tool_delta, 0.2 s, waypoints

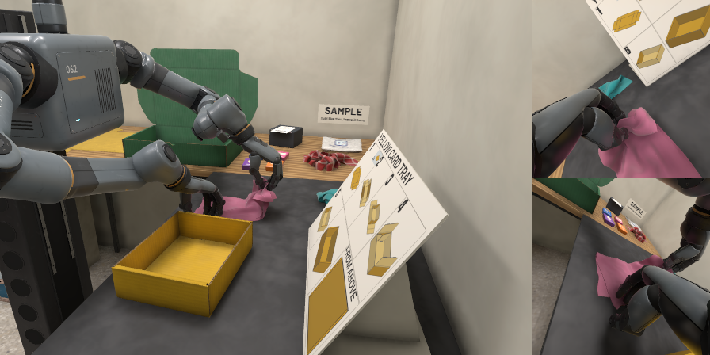R -166 425 836, 5 100 7, 66 -9 74, 30, tips 17 24 123, 26 70 125, 6 70 124, -15 71 121. L 1 366 900, -1 100 0, -100 -1 6, 0, tips 17 -40 122, 24 -58 124, 6 -55 125, -13 -52 121. Base. Camera 444, 0 35 93, 100 -1 0

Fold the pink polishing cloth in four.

R500500502t500499500i500500500m500501500r500500500 L500500500500500500501t500494498i500505498m500503499r500500500 B500500500
